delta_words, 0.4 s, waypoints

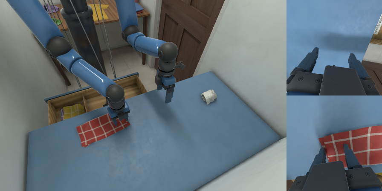R -103 673 348, 0 100 -1, -87 -1 -48, 52. L 115 547 430, 5 99 -14, -34 14 93, 87. Base. Camera 1444, 2 79 61, 100 -2 0

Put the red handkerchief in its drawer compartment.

R left 1 down 11 tipaway 1 ccw 1 L tipaway 0 B500500500
